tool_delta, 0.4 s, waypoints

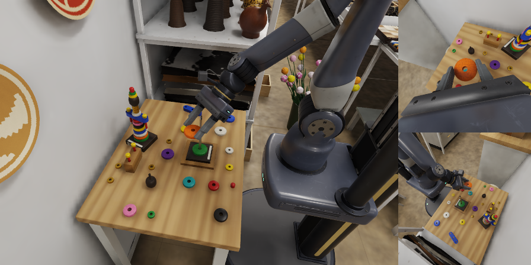R -6 462 509, -61 70 -37, -52 0 86, 53. Base. Camera 677, 2 68 73, 100 -2 0

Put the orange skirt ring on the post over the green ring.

R451564452483499517490 B500500500
